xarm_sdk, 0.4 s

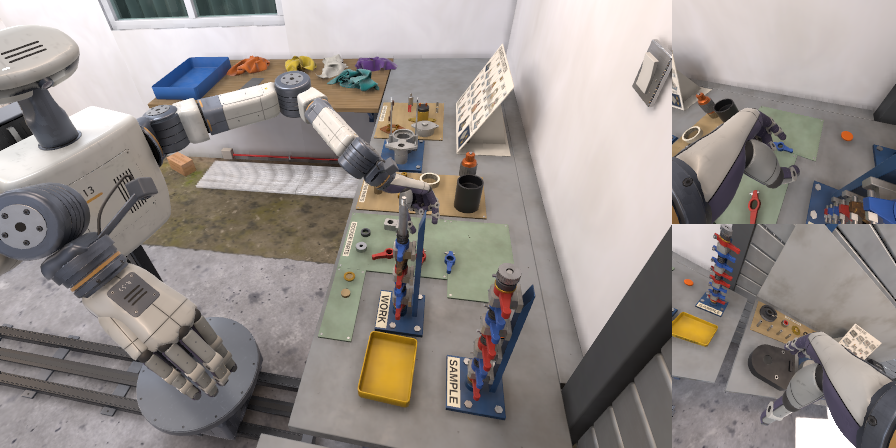R 588 -211 404, 0 0 -100, 100 0 0, 96, tips 15 -12 123, 21 106 124, 4 106 125, -13 107 122, -28 104 102. L 711 345 197, 42 -28 -86, -57 -82 -1, 29, tips 15 -16 125, 15 -77 126, 6 -43 74, -10 -40 66, -21 -39 59. Camera 906 -331 833, -41 62 -67, 87 48 -9
right.set_servo_cartesian([588.5, -210.7, 403.7, -180.0, 0.0, 90.0])
right.set_gripper_position(850)
right.move_thumb(15.0, -12.0, 123.1)
right.move_index(21.1, 105.6, 124.2)
right.move_middle(4.0, 106.3, 125.3)
right.move_ring(-12.5, 106.7, 121.6)
right.move_little(-28.1, 104.4, 102.2)
left.set_servo_cartesian([711.3, 344.8, 197.0, -179.6, -30.2, -35.1])
left.set_gripper_position(257)
left.move_thumb(14.8, -16.1, 124.5)
left.move_index(14.9, -77.1, 125.8)
left.move_middle(6.4, -43.3, 74.3)
left.move_ring(-10.0, -40.0, 66.1)
left.move_little(-21.4, -38.9, 59.4)

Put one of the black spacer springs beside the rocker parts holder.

right.set_servo_cartesian([588.6, -210.8, 403.9, -180.0, 0.0, 90.0])
left.set_servo_cartesian([676.2, 288.8, 273.7, -179.9, -30.0, -35.0])
left.set_gripper_position(256)
left.move_thumb(14.9, -15.9, 124.5)
left.move_index(14.9, -77.4, 125.7)
left.move_middle(6.5, -43.3, 74.4)
left.move_ring(-10.1, -39.9, 65.7)
left.move_little(-20.6, -39.1, 59.0)
